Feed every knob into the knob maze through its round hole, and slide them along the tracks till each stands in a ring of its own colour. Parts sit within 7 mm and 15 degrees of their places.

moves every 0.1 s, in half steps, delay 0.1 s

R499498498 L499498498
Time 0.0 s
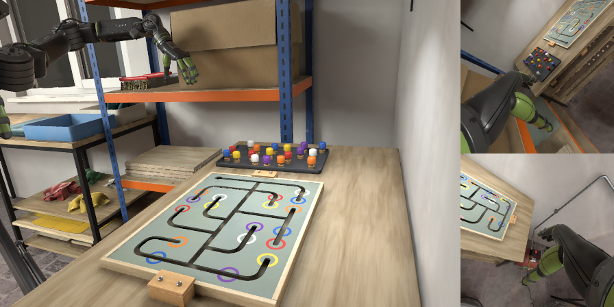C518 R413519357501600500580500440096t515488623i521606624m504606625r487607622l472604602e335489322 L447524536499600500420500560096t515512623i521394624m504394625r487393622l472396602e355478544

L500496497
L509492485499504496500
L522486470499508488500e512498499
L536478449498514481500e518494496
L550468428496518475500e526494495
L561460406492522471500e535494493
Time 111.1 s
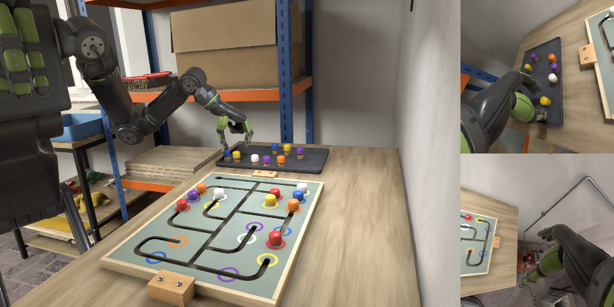C518 R441505342501600500565500424096t515488623i521606624m504606625r487607622l472604602e358475325 L495569479499600500401499489039t515480624i524427625m507426626r490460566l479461560e410555505

L499500498t500495501i500505501m500506500
L497512500t500489501i500511501m500513500
L497526500t500489500i500512500m500513500e486500501
L499526498t500495499m500506499
L498518501t500495499i500505499m500503499
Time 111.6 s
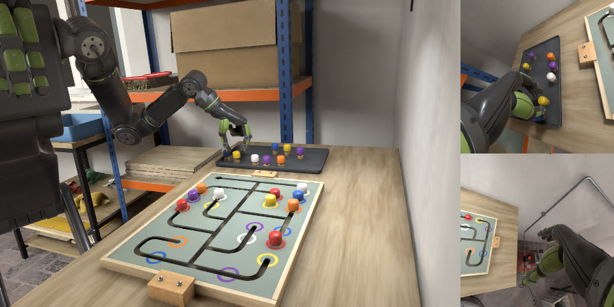C518 R441505341501600500565500424096t515488623i521606624m504606625r487607622l472604602e358475325 L495573478499600500401499489017t515470625i524437626m507439626r490460566l479461560e408556505

L497510500t500499499i500502499
Lt501493499i499503499m499505499r500500499l500499498
Lt501491498i499504499m499506498r500500497l501500497
L497494500m500505498l501500497
L497476500r500500497l501500497
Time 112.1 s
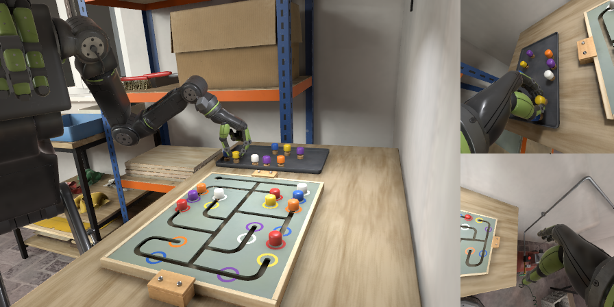C518 R441505342501600500565500424096t515488623i521606624m504606625r487607622l472604602e358475325 L495575478499600500401499489015t515470624i524440625m506440625r490460565l479461558e407556505

L496454495i499504499r500500497
L491442472500510500500l500500498
L480444445500522500500r500500497l500500498
L474464424500532500500
L470484417500536500500t500490498r500500497l500499498
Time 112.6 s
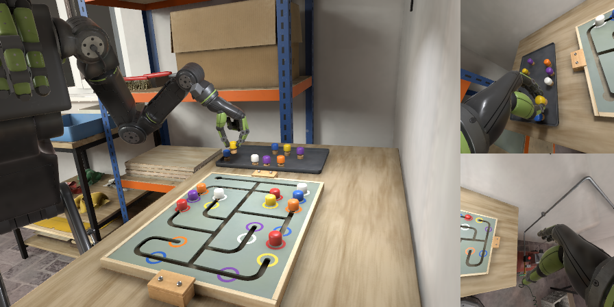C518 R441505342501600500565500424096t515488623i521606624m504606625r487607622l472604602e358475325 L492563470499600500400499500015t515470624i524440625m507440625r491460560l479461554e415555505

L469496412500536500500
L469502412500534500500
L471512414498534501500t500491497m499505498r499499499l500499499
L473522420498532501500
L480532445500524500500l500499499
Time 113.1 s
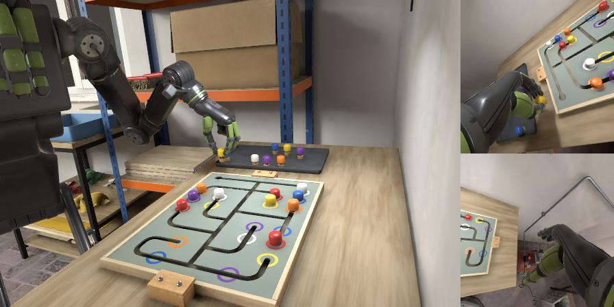C518 R441505341501600500565500424096t515488623i521606624m504606625r487607622l472604602e358475325 L485565447499600501405499532015t515469624i524440625m506439625r490460557l479459552e419556502

L489536473499512498500t500490497i499505498m500506498r500499499l500499499
L493524491t500491498i499504499
L496508498t500492498m500505498r500498499
hold
hold
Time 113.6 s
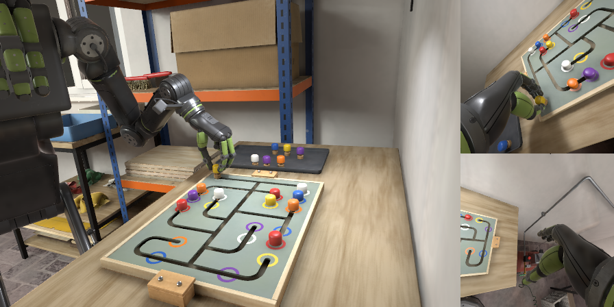C518 R441505342501600500565500424096t515488623i521606624m504606625r487607622l472604602e358475325 L483571441499600500408499540015t515470624i523440625m506440625r490458556l478458551e416557502

hold
L500498500
L500504500
L498512501
L496516501
